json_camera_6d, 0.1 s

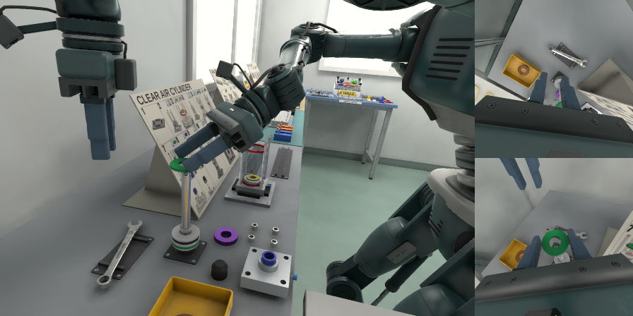R -84 -1 456, -80 58 -14, -41 -37 83, 49. L -180 -16 369, -8 93 36, -20 -36 91, 25. Base. Camera 1143, 7 -93 -37
{"right": {"position": [-0.084, -0.001, 0.456], "rotation": [-0.433, -0.725, -0.535, -0.413, -0.368, 0.833], "gripper": 0.049}, "left": {"position": [-0.180, -0.016, 0.369], "rotation": [-0.977, -0.001, -0.213, -0.198, -0.364, 0.910], "gripper": 0.025}, "base": [0.000, 0.000, 0.000]}

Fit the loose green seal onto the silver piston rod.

{"right": {"position": [-0.082, 0.009, 0.460], "rotation": [-0.433, -0.725, -0.536, -0.413, -0.369, 0.833], "gripper": 0.047}, "left": {"position": [-0.180, -0.016, 0.369], "rotation": [-0.977, -0.001, -0.213, -0.198, -0.364, 0.910], "gripper": 0.025}, "base": [0.000, 0.000, 0.000]}
